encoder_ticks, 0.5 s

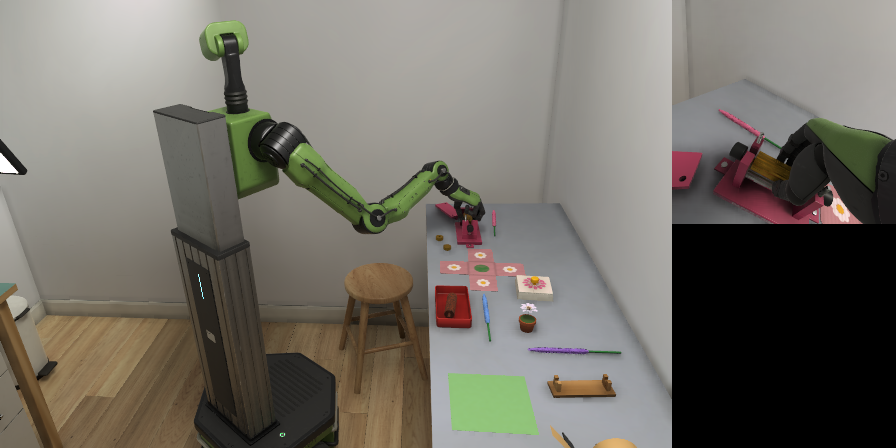R joints 30 26 79 -77 49, 628 -419 64, 16 6 -99, 60 -80 5, 22, tips 14 29 124, 23 66 126, 6 66 125, -10 43 56. Torso joints 681. Base. Camera -822 -1332 872, 61 66 -43, 71 -70 -6
2394,2344,2947,1173,2610,22,14,29,124,23,66,126,6,66,125,-10,43,56,681,0,0,2048

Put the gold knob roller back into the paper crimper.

2394,2343,2948,1172,2609,59,15,8,124,23,86,125,6,87,125,-10,41,63,681,0,0,2048
